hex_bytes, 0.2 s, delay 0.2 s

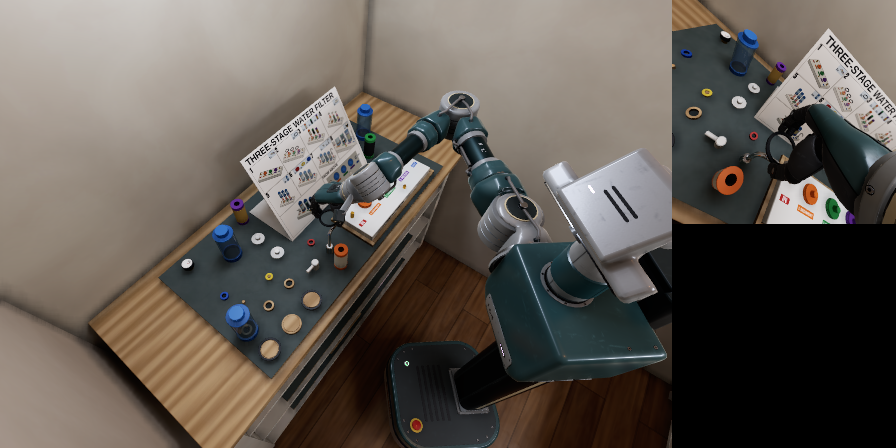R -23 788 563, -1 100 -1, -84 -1 54, 52, tips 15 11 124, 24 78 125, 6 80 125, -10 42 57, -21 41 52. Base. Camera 954, 0 82 57, 100 0 0

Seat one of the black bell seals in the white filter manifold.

58E83480780680890F9BD800800800800800800800800800800800800800800800800800800
